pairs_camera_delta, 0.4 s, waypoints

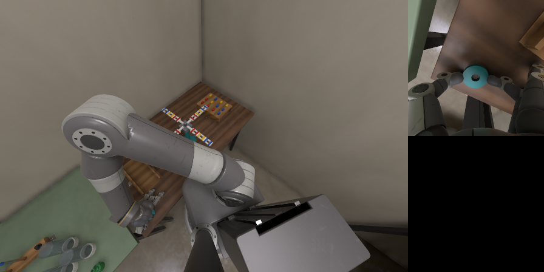R -297 427 747, -1 52 85, 23 -83 51, 47, tips 0 -38 163, 30 117 164, 0 32 160, -30 116 164. Base. Camera 869, 0 -50 -86

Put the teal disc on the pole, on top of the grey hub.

position x=+0 y=-7 z=-13 rotation rx=+0.3 ry=+0.1 rz=+0.0 grip=-17 thumb thumb_x=+0 thumb_y=+6 thumb_z=-4 index index_x=+0 index_y=-8 index_z=+5 middle middle_x=+0 middle_y=-10 middle_z=-2 ring ring_x=+0 ring_y=-10 ring_z=+6 | base forward=+0 left=+0 turn_left=+0.0
